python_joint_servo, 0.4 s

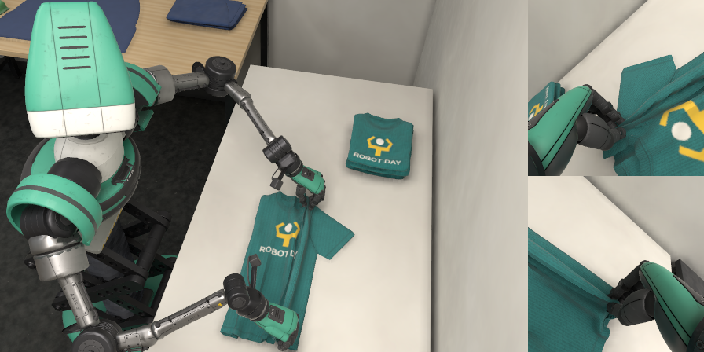R joints 39 39 -28 103 30 -77 31, 581 -230 37, 1 1 -100, 100 0 1, 0, tips 15 37 124, 22 50 125, 2 47 125, -12 47 122, -28 49 109. L joints 77 51 -80 102 45 -64 59, 582 178 37, 0 -1 -100, -100 0 0, 1, tips 14 -35 125, 21 -52 126, 3 -51 125, -13 -48 122, -28 -49 109. Torso joints 218. Base. Camera 656 -787 1268, -14 64 -75, 98 21 0
right.servo_j([0.677, 0.681, -0.492, 1.795, 0.532, -1.336, 0.535])
right.gripper.move(0.000)
right.move_thumb(0.015, 0.037, 0.124)
right.move_index(0.022, 0.050, 0.125)
right.move_middle(0.002, 0.047, 0.125)
right.move_ring(-0.012, 0.047, 0.122)
right.move_little(-0.028, 0.049, 0.109)
left.servo_j([1.350, 0.887, -1.397, 1.784, 0.778, -1.118, 1.032])
left.gripper.move(0.001)
left.move_thumb(0.014, -0.035, 0.125)
left.move_index(0.021, -0.052, 0.126)
left.move_middle(0.003, -0.051, 0.125)
left.move_ring(-0.013, -0.048, 0.122)
left.move_little(-0.028, -0.049, 0.109)
torso.move(0.218)
base.move(0.000, 0.000, 0.000)

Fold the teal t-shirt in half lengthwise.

right.servo_j([0.682, 0.713, -0.459, 1.878, 0.568, -1.413, 0.549])
right.move_thumb(0.019, 0.069, 0.109)
right.move_index(0.018, 0.031, 0.116)
right.move_middle(0.005, 0.038, 0.120)
left.servo_j([1.376, 0.934, -1.366, 1.872, 0.817, -1.176, 1.026])
left.gripper.move(0.000)
left.move_thumb(0.019, -0.069, 0.109)
left.move_index(0.019, -0.032, 0.117)
left.move_middle(0.005, -0.042, 0.121)
left.move_ring(-0.012, -0.047, 0.122)
